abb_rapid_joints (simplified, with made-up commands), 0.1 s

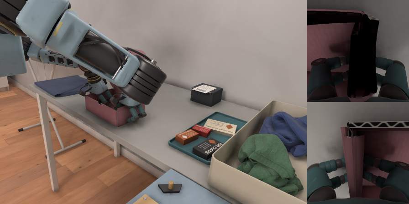R joints 51 27 -75 88 56 -85 -32, 458 -98 -3, 0 -1 -100, 0 100 -1, 15, tips 19 -15 106, 19 16 107, -19 16 106, -19 -14 105. L joints 45 33 -72 98 37 -77 -26, 480 108 -1, 29 -1 -96, -1 100 -2, 3, tips 19 11 107, 19 -8 105, -19 -9 108, -19 10 108. Torso joints 707. Base. Camera -69 -676 404, 70 61 -38, 67 -74 5
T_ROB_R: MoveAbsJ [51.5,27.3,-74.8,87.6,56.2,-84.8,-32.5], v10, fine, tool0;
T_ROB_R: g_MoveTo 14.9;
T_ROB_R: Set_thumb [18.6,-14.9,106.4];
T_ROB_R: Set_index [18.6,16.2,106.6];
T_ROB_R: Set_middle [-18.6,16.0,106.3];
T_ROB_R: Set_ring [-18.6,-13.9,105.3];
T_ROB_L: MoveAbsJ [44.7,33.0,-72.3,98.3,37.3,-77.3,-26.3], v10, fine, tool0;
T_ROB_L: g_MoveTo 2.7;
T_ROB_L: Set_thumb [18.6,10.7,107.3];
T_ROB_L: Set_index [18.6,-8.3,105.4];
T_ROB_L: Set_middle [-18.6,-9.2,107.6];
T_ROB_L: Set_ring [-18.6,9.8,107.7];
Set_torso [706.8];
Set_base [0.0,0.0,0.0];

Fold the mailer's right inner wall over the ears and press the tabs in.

T_ROB_R: MoveAbsJ [51.5,27.6,-74.6,87.5,56.5,-84.6,-33.0], v20, fine, tool0;
T_ROB_R: g_MoveTo 0.5;
T_ROB_R: Set_thumb [18.6,-12.5,104.5];
T_ROB_R: Set_index [18.6,8.2,101.6];
T_ROB_R: Set_middle [-18.6,8.0,101.3];
T_ROB_R: Set_ring [-18.6,-8.0,102.4];
T_ROB_L: MoveAbsJ [43.6,33.3,-73.4,98.2,33.3,-75.2,-24.6], v50, fine, tool0;
T_ROB_L: g_MoveTo 0.0;
T_ROB_L: Set_thumb [18.6,-0.3,97.9];
T_ROB_L: Set_index [18.6,5.8,93.5];
T_ROB_L: Set_middle [-18.6,5.9,92.0];
T_ROB_L: Set_ring [-18.6,-5.7,92.2];
